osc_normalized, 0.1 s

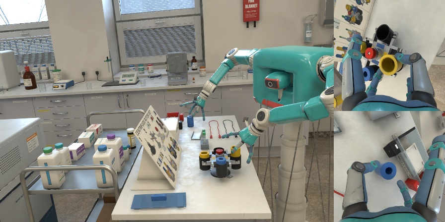R 339 -564 85, 61 -11 -79, -18 -98 0, 57, tips 0 -35 123, 96 0 109, 0 35 123, -96 0 108. L 428 134 117, 37 -53 -76, -82 -58 0, 35, tips 0 24 123, 76 0 122, 0 -24 123, -76 0 122. Base. Camera 1091 1239 679, -30 -91 -28, -94 33 -8

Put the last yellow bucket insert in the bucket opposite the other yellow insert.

[0.014, -0.002, -0.030, 0.000, 0.000, 0.000, 0.22, 0.000, 0.016, 0.000, 0.000, 0.000, 0.000, 0.000, -0.016, 0.000, 0.000, 0.000, 0.000, 0.000, -0.002, -0.041, 0.000, 0.000, 0.000, 0.67, 0.000, 0.037, 0.018, 0.000, 0.000, 0.000, 0.000, -0.053, 0.028, 0.000, 0.000, 0.000, 0.000, 0.000, 0.000]
